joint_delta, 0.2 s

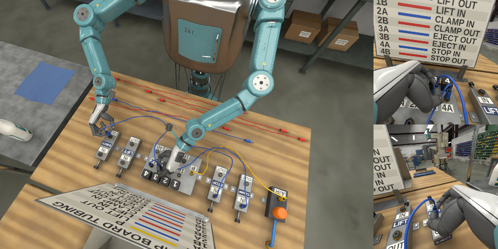R joints 70 50 -90 88 15 -32 134, 634 -241 79, 43 59 -68, 81 -58 2, 3, tips 19 34 107, 18 58 108, 6 45 63. L joints 70 14 -85 58 27 -27 114, 688 14 76, 28 -69 -67, -93 -37 0, 2, tips 17 -34 107, 18 -58 109, 6 -45 63. Torso joints 370. Base. Camera 788 177 806, -39 -14 -91, -33 94 0

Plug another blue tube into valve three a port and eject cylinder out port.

R489498507493471498504497t500512493i502489494m500500500 L513504466464572588443498t502487493i503513492m500500500 B500500500
